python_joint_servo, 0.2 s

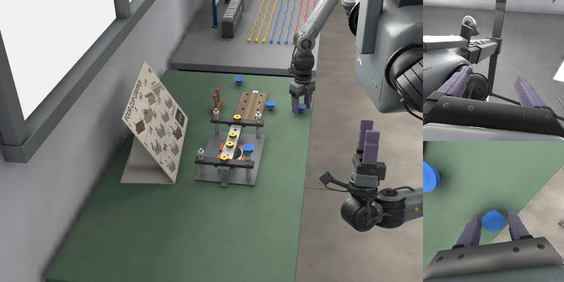R joints 66 101 -128 106 -30 -9 -32, 134 -566 25, -1 0 -100, -87 -49 0, 54. L joints -42 8 16 133 6 95 24, 176 293 479, -10 -30 95, 20 93 32, 94. Torso joints 569. Base. Camera 585 1337 1191, -4 -83 -56, -100 7 -4
right.servo_j([1.153, 1.759, -2.225, 1.847, -0.516, -0.165, -0.555])
right.gripper.move(0.054)
left.servo_j([-0.735, 0.140, 0.280, 2.317, 0.102, 1.657, 0.416])
left.gripper.move(0.094)
torso.move(0.569)
base.move(0.000, 0.000, 0.000)

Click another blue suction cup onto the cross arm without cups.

right.servo_j([1.154, 1.759, -2.226, 1.847, -0.516, -0.165, -0.546])
right.gripper.move(0.014)
